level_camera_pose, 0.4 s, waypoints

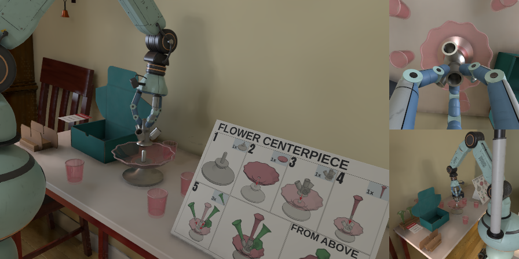R -119 334 1046, -11 98 -18, -46 11 88, 18, tips 0 -16 146, 15 9 146, -15 9 146. Base. Camera 1306, 3 31 95, 100 -9 0
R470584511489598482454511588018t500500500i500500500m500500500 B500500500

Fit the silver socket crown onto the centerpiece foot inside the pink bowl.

R470585512490598484454510588004t500514492i482489489m518490490
